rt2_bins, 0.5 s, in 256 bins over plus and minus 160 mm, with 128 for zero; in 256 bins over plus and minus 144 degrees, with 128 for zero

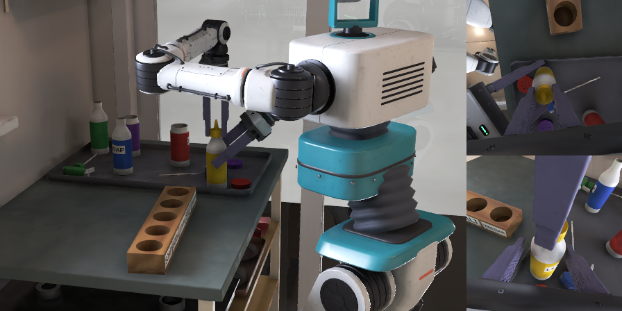R 440 67 90, 47 61 -64, 80 -61 0, 74. L 439 62 162, 0 0 -100, 81 58 0, 31. Base. Camera -858 1357 701, 66 -69 -31, -72 -69 0

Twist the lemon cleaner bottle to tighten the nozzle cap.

0 121 119 141 128 128 128 108 128 128 145 128 128 128 218 128 128 128
